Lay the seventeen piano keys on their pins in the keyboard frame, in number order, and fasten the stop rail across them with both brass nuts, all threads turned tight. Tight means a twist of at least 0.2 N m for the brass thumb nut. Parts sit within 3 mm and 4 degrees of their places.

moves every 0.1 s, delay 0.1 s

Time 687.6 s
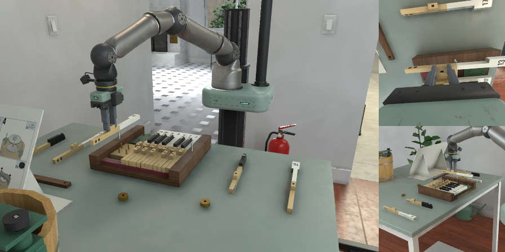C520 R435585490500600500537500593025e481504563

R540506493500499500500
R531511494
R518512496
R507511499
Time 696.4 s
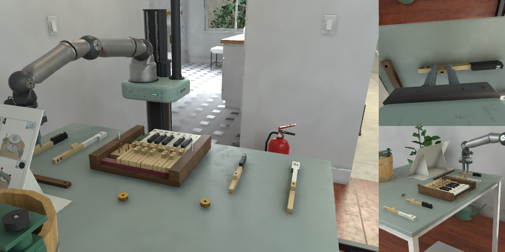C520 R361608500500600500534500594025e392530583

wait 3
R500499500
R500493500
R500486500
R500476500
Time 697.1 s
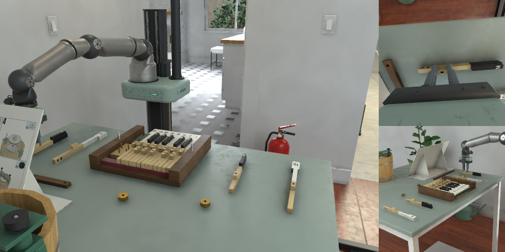C520 R361605500500600500534500594025e392529583

R498468502
R490462507
R481463513
R472473519
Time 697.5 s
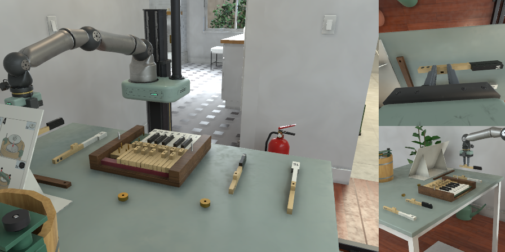C520 R357591502500600500534500594025e392521585

R465484524
R461493527500501500500
R460497527
R460500527500501500500
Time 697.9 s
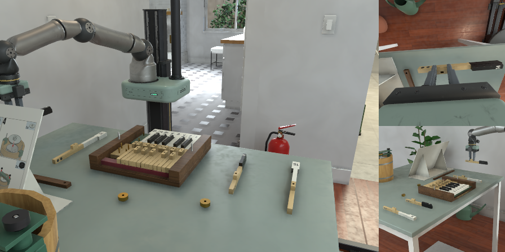C520 R342584513500600500535500594025e384513592

R460500527
R460500527
R462500526501501500500
R468500522
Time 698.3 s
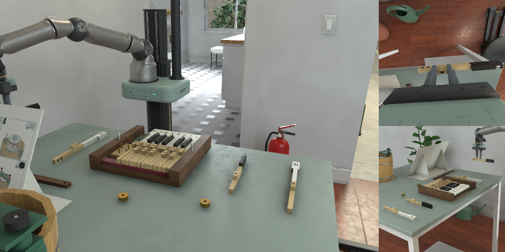C520 R324585525500600500536500593025e375512598

R476500516
R487500509
hold
R500500500
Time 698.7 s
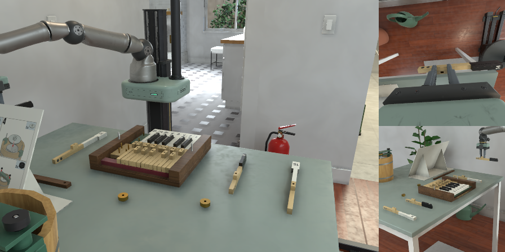C520 R315585531500600500537499593025e371516602

hold
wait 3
R501500499
hold
hold
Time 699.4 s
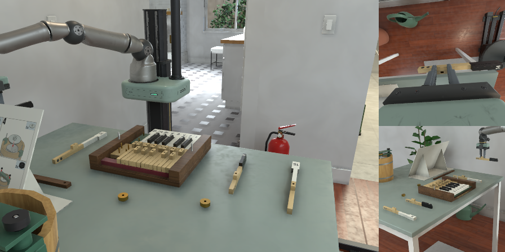C520 R315585531500600501537500593025e371516601

hold
B500502500
B500508500
B500515500
B500523500
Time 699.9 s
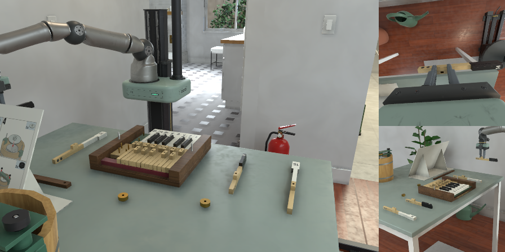C520 R317585530500600501537499593025e372516601

B500530500
B500537500
B500544500
B500550500
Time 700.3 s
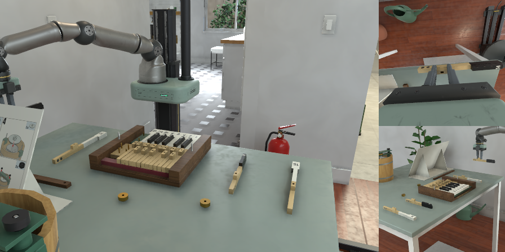C520 R331585525500600500537499593025e384516596

B500555500
B500559500
B500562501
B500565501
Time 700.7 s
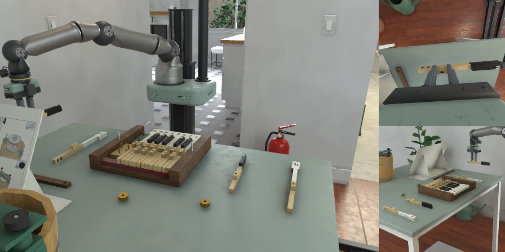C520 R354585516500600501537499593025e406516587

B500568500
B500569500
B500569500
B500569500
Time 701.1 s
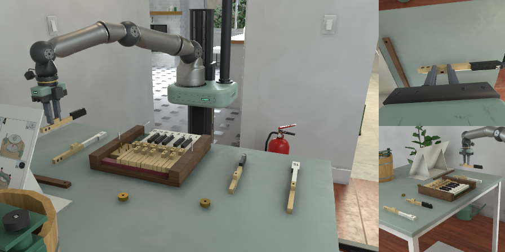C520 R387585503500600501536499593025e442516574

B500568500
B500565500
B500561500
B500557500
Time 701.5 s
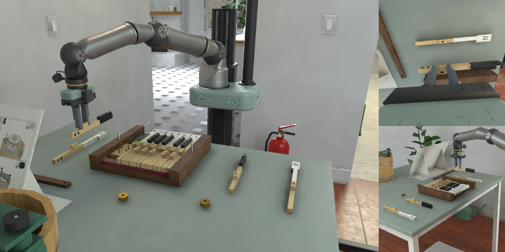C520 R411585494500600501536499593025e463516565

B500553500
B500548500
B500541500
B500535500
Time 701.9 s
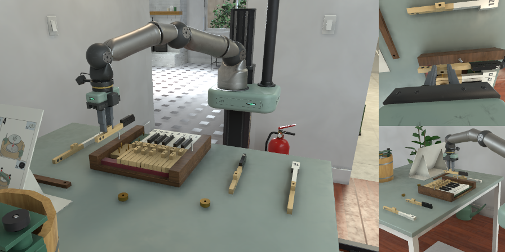C520 R434585485500600501536499593025e490516555

B500528500
B500521500
B500513500
hold
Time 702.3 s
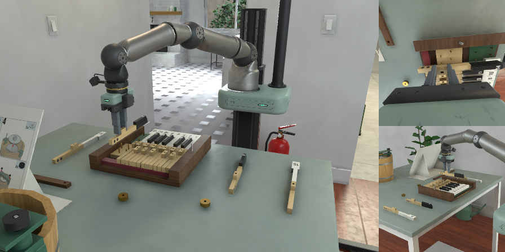C520 R443585481500600501536500593025e498516552

hold
hold
hold
hold
hold
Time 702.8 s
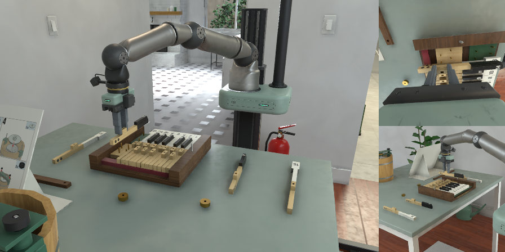C520 R443585481500600501536500593025e499516552

R503505497
R506511495
R505514496
R502512499
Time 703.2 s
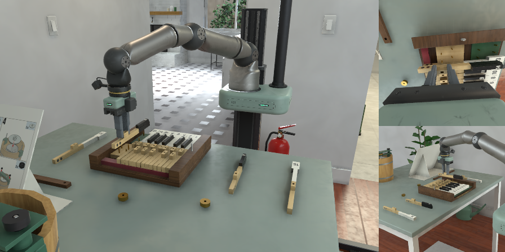C520 R445588480500600501536499593025e499516551

R500507500
hold
hold
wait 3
R499500500
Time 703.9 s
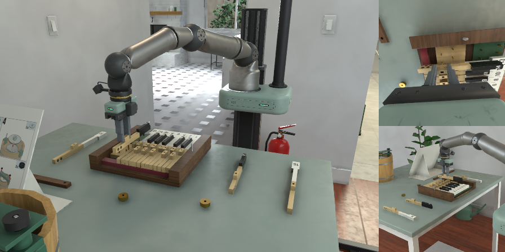C520 R445591480500600501536500593025e499518551

hold
hold
hold
R500501501
R499503501
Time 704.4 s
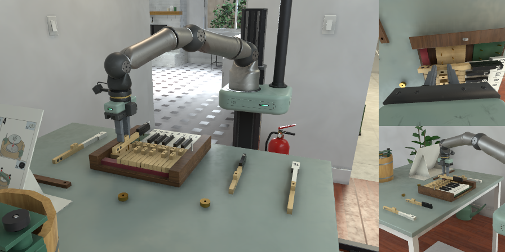C520 R445591480500600501536499593025e499518550

R499504501
R500505501
R500505501499500500500
R500506500
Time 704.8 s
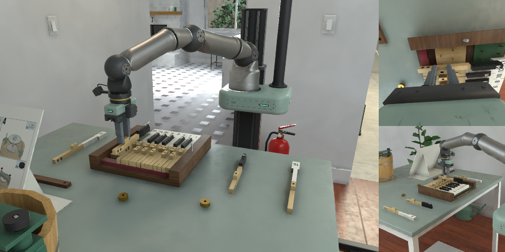C520 R445593480500600500536500593025e499518551

R500505499
R501506500
R500506500
R500505500
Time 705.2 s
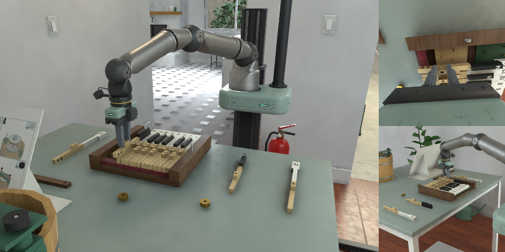C520 R445595480500600500536500593025e498518551

R500505500
R500505500
R500506500
R500506500
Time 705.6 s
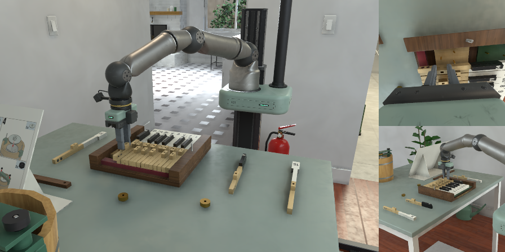C520 R445598480500600500536500593025e498520551

R500504500
R500502500
hold
hold
R500500500500501500513
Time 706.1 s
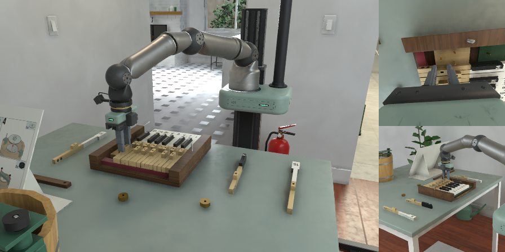C520 R445599480500600500536500593025e498521550

hold
hold
R500500500
R500495500
R500487500
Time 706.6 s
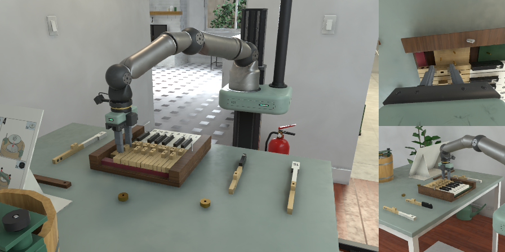C520 R445599480500600500537500593038e498521550

R508481497
R520479492
R533483487
R542492485
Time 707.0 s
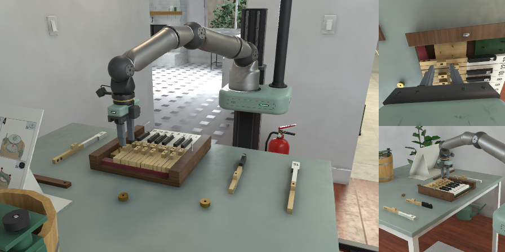C520 R449592478500600500537500593038e500514551

R548498483
R549500482
R549500482
R549500482
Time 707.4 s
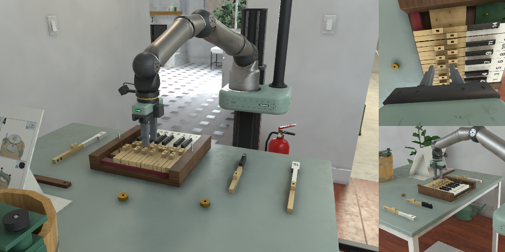C520 R469590471500600500537500593038e509504548

R549499482
R549500482500499500500
R549500482
R549500482
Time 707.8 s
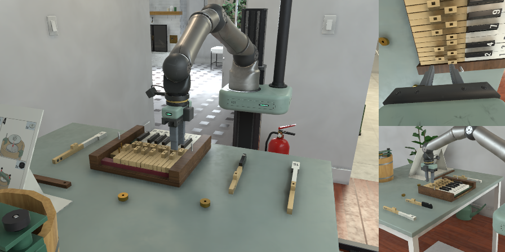C520 R494590462500600500537500593038e522500542

R549500482
R549500482
R549500482
R549501482
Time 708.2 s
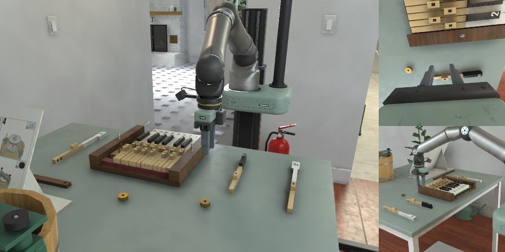C520 R513590455500600500537500593038e530500538

R549500482
R549500482
R548500482
R548500482
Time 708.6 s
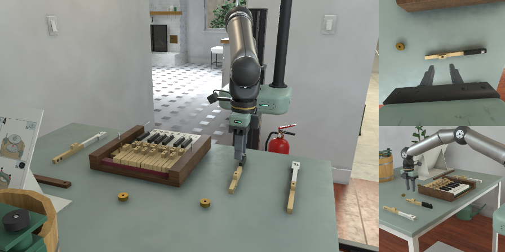C520 R538590446500600500537500593038e544505531

R542500484
R533500488
R521501493
R509501497
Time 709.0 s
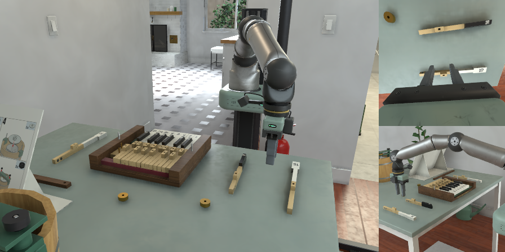C520 R554590440500600500537500593038e552511528

hold
hold
hold
B500504500
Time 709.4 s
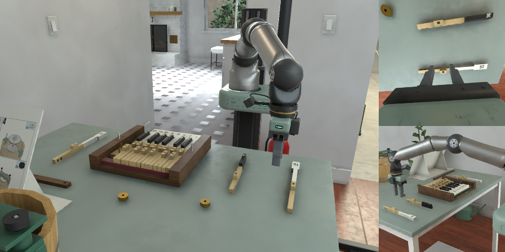C520 R556590439500600500537500593038e553512528

B500515500
B500527500
R502500499 B501529500
B501520500
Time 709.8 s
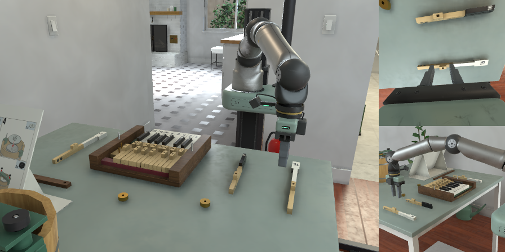C520 R562590437500600500537500593038e559512525

hold
hold
hold
hold
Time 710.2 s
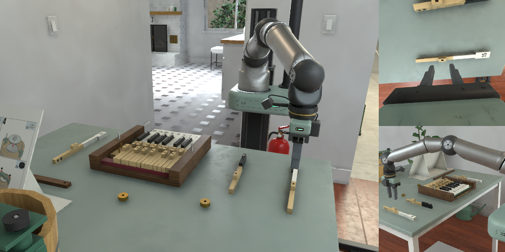C520 R566590435500600500537500593038e564512523

hold
hold
R500514501
R500528501
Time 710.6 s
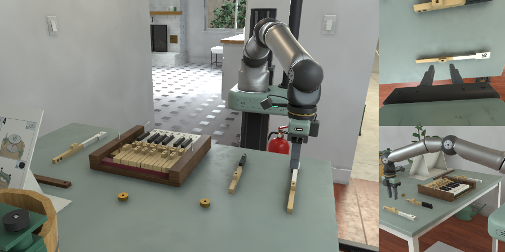C520 R566590435500600500537500593038e564512523

R500534501
R500531501
R500523500
R500516500
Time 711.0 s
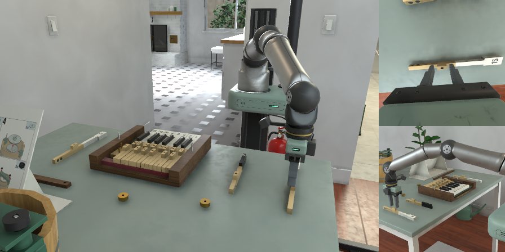C520 R566604435500600500537500593038e563518522

R500508500
R499505500
hold
hold
